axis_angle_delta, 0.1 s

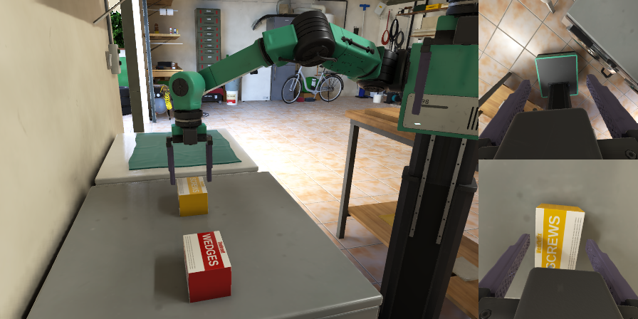R 427 -553 934, 2 2 -100, 70 -71 0, 80. L 389 -41 1154, 0 0 -100, 0 -100 0, 80. Camera 987 -76 1240, -81 -48 -33, -52 86 1

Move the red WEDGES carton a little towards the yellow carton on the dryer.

right position: 3.0 3.0 2.2; rotation: 0.75 -0.66 0.00 6.1
left position: 0.0 0.0 0.0; rotation: -0.77 -0.64 0.00 0.1
